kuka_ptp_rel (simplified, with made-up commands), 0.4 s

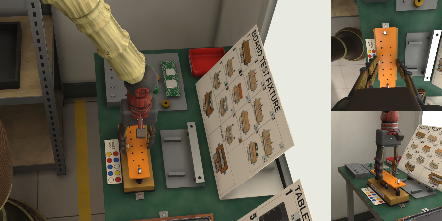R joints 32 22 39 92 0 28 -92, 475 -280 87, -1 1 -100, 86 -51 -1, 55. Torso joints 266. Camera -51 -949 1386, 41 44 -80, 79 -61 7

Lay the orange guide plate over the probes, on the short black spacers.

PTP_REL {A1 -0.03, A2 1.98, A3 0.74, A4 -1.05, A5 0.00, A6 -1.70, A7 0.03}
GRIP(44.7)
